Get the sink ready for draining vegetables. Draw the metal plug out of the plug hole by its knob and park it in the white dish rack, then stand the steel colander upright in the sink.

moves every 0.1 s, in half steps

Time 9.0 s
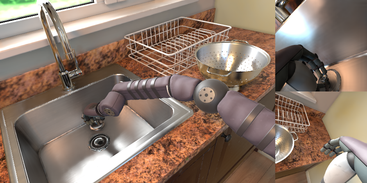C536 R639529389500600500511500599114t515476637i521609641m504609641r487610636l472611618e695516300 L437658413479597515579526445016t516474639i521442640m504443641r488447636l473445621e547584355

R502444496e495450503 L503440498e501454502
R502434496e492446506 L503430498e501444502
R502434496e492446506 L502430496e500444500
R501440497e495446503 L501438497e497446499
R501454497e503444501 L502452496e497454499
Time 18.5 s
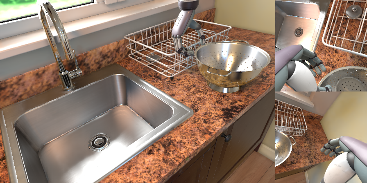C536 R639515389500600500511500599114t515476637i521609641m504609641r487610636l472611618e695501301 L551572416559581501581441500035t515483640i521433641m504433641r488433636l473430621e604523349

hold
hold
hold
hold
L504512499
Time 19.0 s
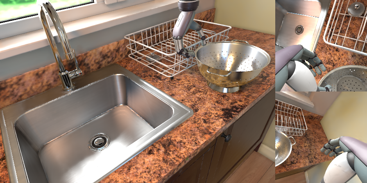C536 R639515389500600500511500599114t515476637i521609641m504609641r487610636l472611618e695501301 L551573415560580501580440501035t515483640i521433641m504433641r488433636l473430621e604523349

L509528499
L513546498
L517558496t500495500i500505500m500505500r500505500l500505500e527512508
L518564498e528514510
L518562498t500499500i500501500m500501500l500505500e527514511
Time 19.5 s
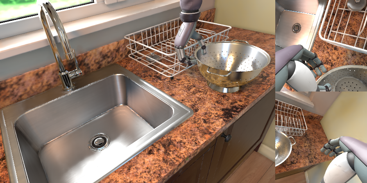C536 R639515389500600500511500599114t515476637i521609641m504609641r487610636l472611618e695501301 L553583415560580501580440501027t515479640i521438641m504437641r488437636l473434621e607524350

L516554499t500493499i500503499m500502499e523512509
L513542498t500500499i500501500
L511526498t500495499i500503499m500503499
Lt500502500i500500501m500501500
hold
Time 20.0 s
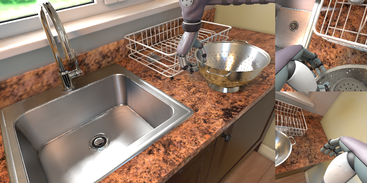C536 R639515389500600500511500599114t515476637i521609641m504609641r487610636l472611618e695501301 L555590415560580501580440501023t515476639i521439640m504439640r488438636l473435621e610526351

Lt500497501i500504501m500504501r500505500l500505500
L501498497i500506500
Li500506499m500505500r500505500l500505500
Lt500495500i500506500m500506500r500505500l500505500
Lt500495500i500505500m500506500r500505500l500505500
